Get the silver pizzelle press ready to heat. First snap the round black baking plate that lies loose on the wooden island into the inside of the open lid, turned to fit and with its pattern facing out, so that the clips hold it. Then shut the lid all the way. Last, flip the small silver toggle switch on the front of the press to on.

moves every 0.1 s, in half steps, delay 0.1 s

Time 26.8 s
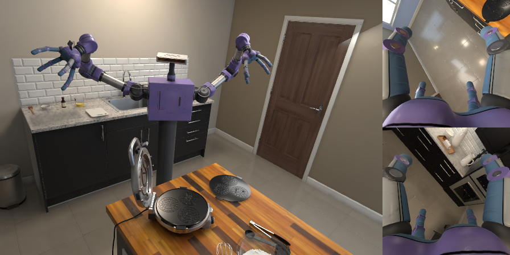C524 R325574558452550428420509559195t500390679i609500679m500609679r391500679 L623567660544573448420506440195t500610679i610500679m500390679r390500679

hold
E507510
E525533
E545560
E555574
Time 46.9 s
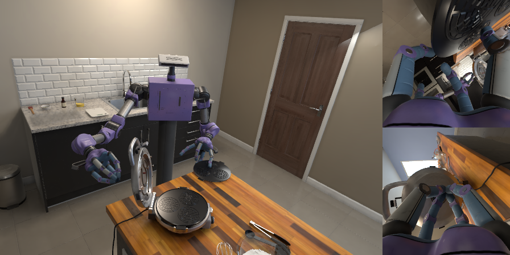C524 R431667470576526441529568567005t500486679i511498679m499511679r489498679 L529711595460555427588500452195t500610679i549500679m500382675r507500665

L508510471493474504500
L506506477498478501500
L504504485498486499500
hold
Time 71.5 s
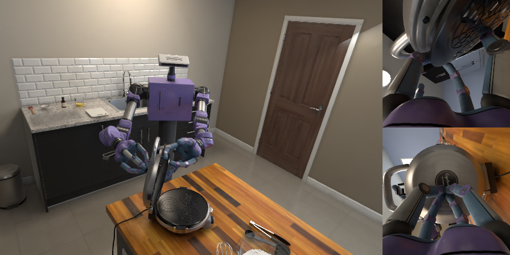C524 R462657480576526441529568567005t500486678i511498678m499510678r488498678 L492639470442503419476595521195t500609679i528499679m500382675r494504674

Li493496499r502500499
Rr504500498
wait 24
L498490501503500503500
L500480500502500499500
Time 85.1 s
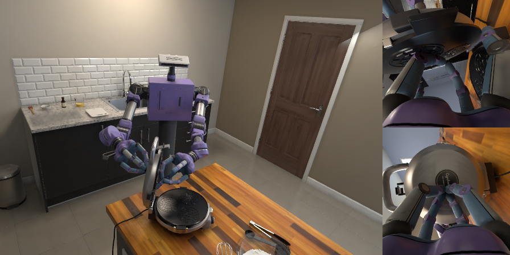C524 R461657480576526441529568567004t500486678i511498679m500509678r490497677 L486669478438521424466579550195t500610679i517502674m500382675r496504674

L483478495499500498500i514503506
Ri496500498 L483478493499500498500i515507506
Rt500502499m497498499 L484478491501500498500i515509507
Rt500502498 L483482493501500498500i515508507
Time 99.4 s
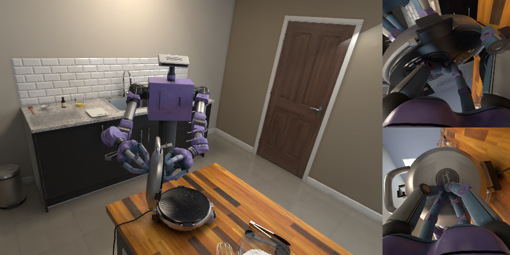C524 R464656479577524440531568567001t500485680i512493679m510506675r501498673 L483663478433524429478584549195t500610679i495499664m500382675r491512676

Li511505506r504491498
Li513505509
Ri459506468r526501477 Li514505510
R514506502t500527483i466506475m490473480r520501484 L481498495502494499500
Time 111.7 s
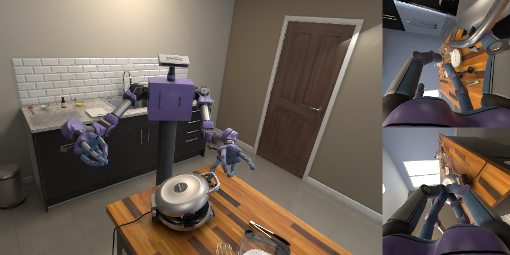C524 R414654483576526441529568567008t500485681i512496680m502513679r498499671 L561660485489528405420554525195t500608680i527500679m500383675r495501676

Rr494497504 L508544502502494499500
L504536501500494500500
L502528501499494502500
L501522498501496502500
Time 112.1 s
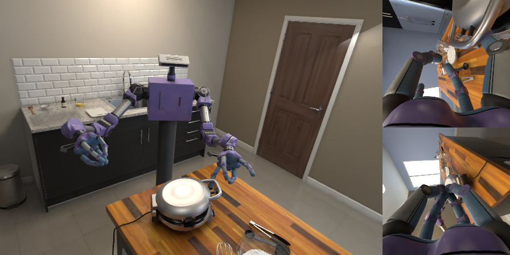C524 R414654483576526441529568567008t500485681i512496680m502513679r498499672 L564670486493529405421557523195t500608680i527500679m500383675r495501676

L499518498501496502500
L498514499
L496512499499496502500
L497510497
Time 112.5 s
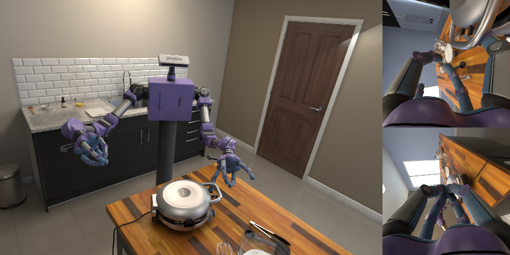C524 R414654483576526441529568567008t500485681i512496680m502513679r498499672 L565675486494530405422558523195t500608680i527500679m500383675r495501676

L497508497
L496506499501496504500
L496504499
L495502497
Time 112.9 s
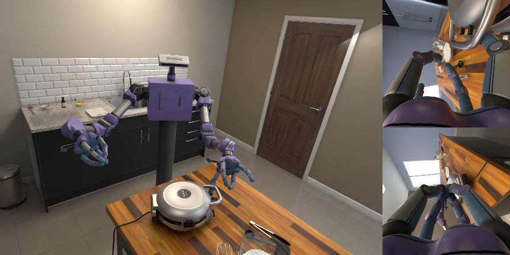C524 R414654483576526441529568567008t500485681i512496680m502513679r498499672 L565678487496531405422558522195t500609680i527500679m500383675r495501676

L495502497499498504500
L494502498
L494502498499496504500
L495502497
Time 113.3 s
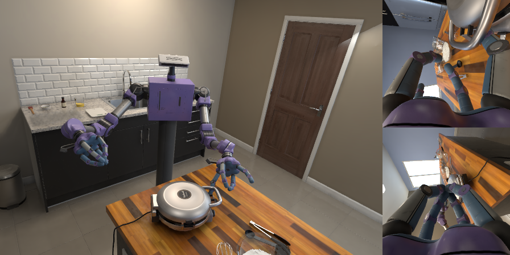C524 R414654483576526441529568567008t500485681i512496680m502513679r498499672 L565680487496531405422559522195t500609680i527500679m500383675r495501676

L497506497
L497508497
L498506499
hold
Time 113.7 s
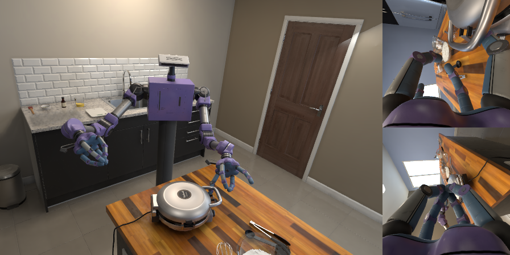C524 R414654483576526441529568567008t500485681i512496680m502513679r498499672 L564681486497530405421558521195t500608680i527500679m500383675r495501676

hold
hold
Rt500507496i495500497m499497498r493497504 L509502513
Rt500484504i519500506m499521507r469497513 L522504525502500499500
Rt500441507i565500509m499567510r425497516 L534516521508502494500
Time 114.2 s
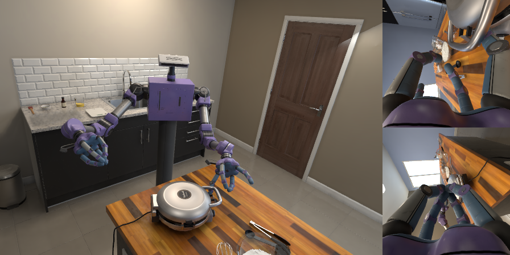C524 R414654482576526441529568567008t500485681i512496680m502513679r498499671 L565681487497531405421557521195t500608680i527500679m500383675r495501676

Rt500414501i593501501m499594501r399498505 L536530505513504489500
Rt500430494i574502495m499573495r423500496 L527546483516506488500
Rt500459490i545502489m499543489r454501490 L518552470516506488500
Rt500484494i518502493m500516493r483502494 L505550472
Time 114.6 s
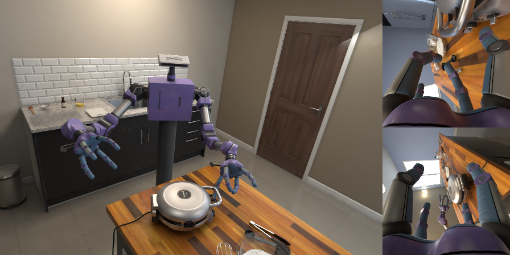C524 R414654483576526441529568567170t500406685i593497686m501596686r405496685 L572688489497538408425561528195t500608680i527500679m500383675r495501676

Rt500493497i507501496m500506496 L496540482
L496522491
Rr500501499 L499508498
Ri501501500
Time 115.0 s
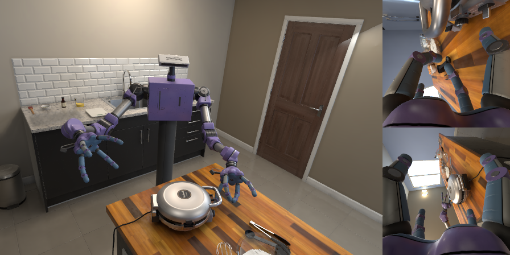C524 R414654483576526441529568567195t500390679i610499679m500611679r389498679 L572696484497542409428562531195t500608680i527500679m500383675r495501676

Rt500501500i500501500r501501500
Rm500499500r500501500
Rr501501500
L498500499
L491504502
L482508504
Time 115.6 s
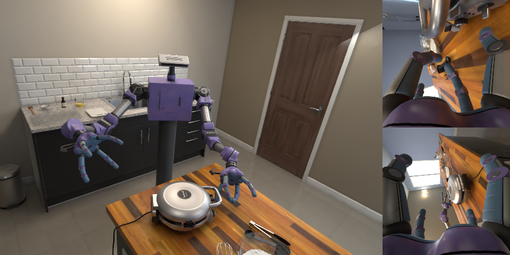C524 R414654483576526441529568567195t500391679i610499679m500610679r391499679 L572696484497542409428562531195t500608680i527500679m500383675r495501676

L477506502
L476498498
L483488495
L490480497
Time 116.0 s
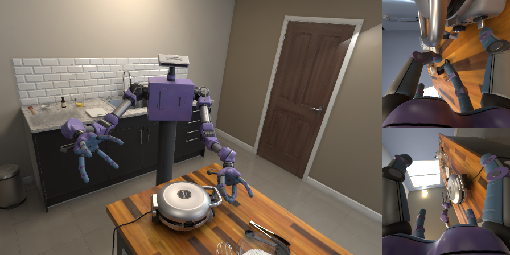C524 R414654483576526441529568567195t500391679i610499679m500610679r391499679 L567697485497542409428562531195t500608680i527500679m500383675r495501676

L494474498
L494472498
L494476498
L492482498
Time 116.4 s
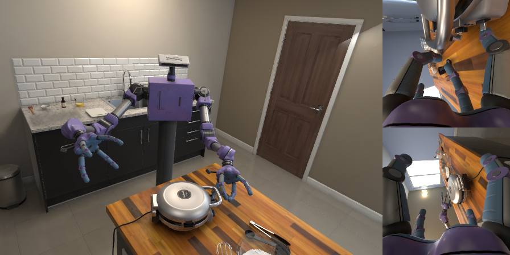C524 R414654482576526441529568567195t500391679i610499679m500610679r391499679 L567694485498543410429563532195t500608680i527500679m500383675r495501676

hold
R500500500
L494490498
L499498498
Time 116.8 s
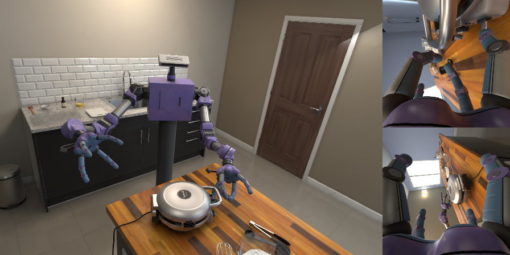C524 R414654482576526441529568567195t500391679i610499679m500610679r391499679 L567694485498543410430564532195t500607680i527500679m500383675r495501676

L504506499
L504514499
R500500500 L501520498
L494520498
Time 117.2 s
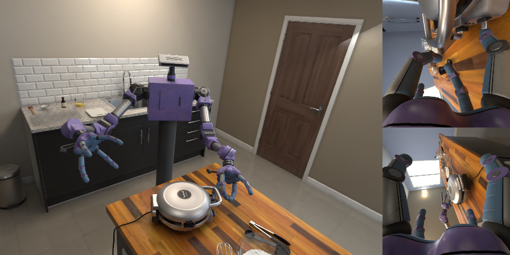C524 R414654483576526441529568567195t500391679i610499679m500610679r391499679 L567695484497542409429563532195t500608680i527500679m500383675r495501676

R499500502 L490514499
L490508499
R498500499 L492502498
L494500498
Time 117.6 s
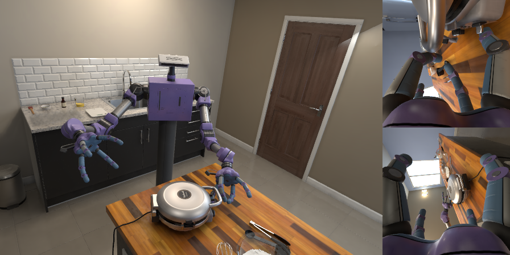C524 R414654483576526441529568567195t500391679i610499679m500610679r391499679 L566698484497542409428562531195t500608680i527500679m500383675r495501676

hold
R500500500 L498500499
hold
L498498499
L498494499
L498488499i500500499
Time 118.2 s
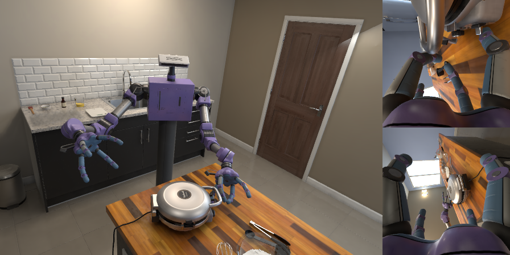C524 R414654483576526441529568567195t500391679i610499679m500610679r391499679 L566698484497542409428562531195t500608680i527500679m500383675r495501676

L498484499
L496480499
L496478499i500500501
L496480499
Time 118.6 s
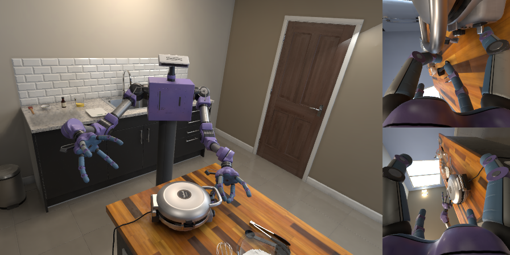C524 R414654482576526441529568567195t500391679i610499679m500610679r391499679 L566697484498542409429563531195t500609680i527500678m500383675r495501676

hold
L494488498500498506500
R500500500
hold
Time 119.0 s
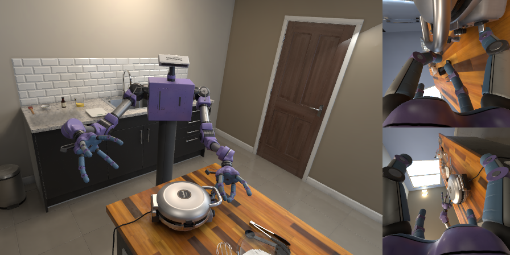C524 R414654482576526441529568567195t500391679i610499679m500610679r391499679 L566696484498543410430564532195t500608680i527500679m500383675r495501676

R500500500 L500500500500500500500
hold
hold
R500500500 L500498500
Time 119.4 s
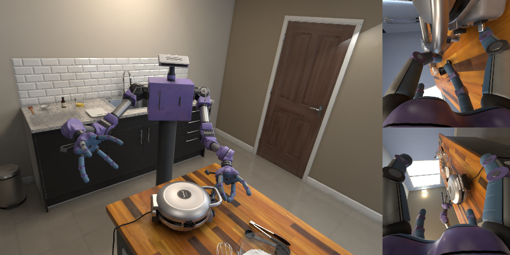C524 R414654483576526441529568567195t500391679i610499679m500610679r391499679 L566696484498543410431565532195t500608680i527500679m500383675r495501676

hold
L498496499
L496490499500498508500
L494482498499498510500
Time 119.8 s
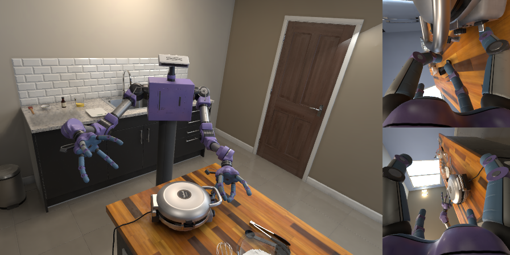C524 R414654482576526441529568567195t500391679i610499679m500610679r391499679 L566696484498543410430564532195t500608680i527500679m500383675r495501676

L493478496
L490476497
R499500502
L492484498
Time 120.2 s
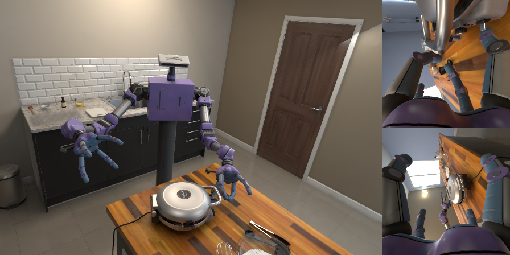C524 R414654482576526441529568567195t500391679i610499679m500610679r391499679 L566694484498543410430564532195t500609680i527500679m500383675r495501676

R500500500
hold
hold
L496488499
L498488499
